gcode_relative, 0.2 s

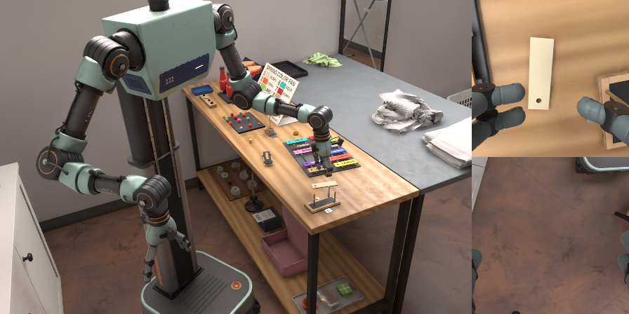R 347 -385 146, 0 0 -100, 0 100 0, 126, tips 0 -75 146, 12 74 147, -12 74 147. L 460 342 69, 10 3 -99, 73 -68 5, 43, tips 0 32 131, 12 -29 131, -12 -29 131. Base. Camera 1056 -907 976, -55 66 -51, 79 60 -7

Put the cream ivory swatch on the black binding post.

T1 G91 G1 X0.0 Y0.3 Z0.1
T2 G91 G1 X-2.9 Y6.7 Z-15.6 A-1.4 B4.0 C-0.7 S45.2
T2 M100 (thumb) 0.0 6.7 3.0
T2 M100 (index) 0.0 0.9 -0.4
T2 M100 (middle) 0.0 1.3 -0.1
